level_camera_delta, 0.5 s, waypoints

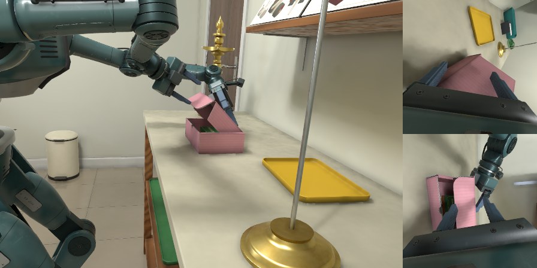R -23 126 1006, 72 49 49, 41 -87 28, 60. L 108 201 1031, 29 56 -77, -38 -67 -63, 100. Base. Camera 1096, 1 25 97, 100 -6 0

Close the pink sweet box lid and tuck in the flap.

R500500500500500500501 L491499497498496504500
